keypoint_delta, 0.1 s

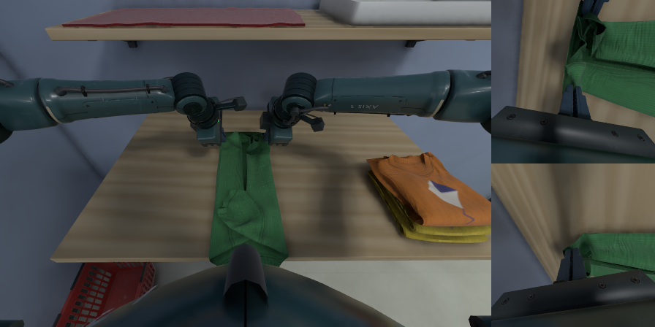R 66 342 454, -17 85 50, 0 51 -86, 2. L -69 341 450, 18 85 49, 0 50 -87, 4. Base. Head 0 45. Camera 1199, 0 71 71, 100 0 0

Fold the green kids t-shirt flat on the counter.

R500500500500498504500502496 L500500500500502496500498504 B492500500
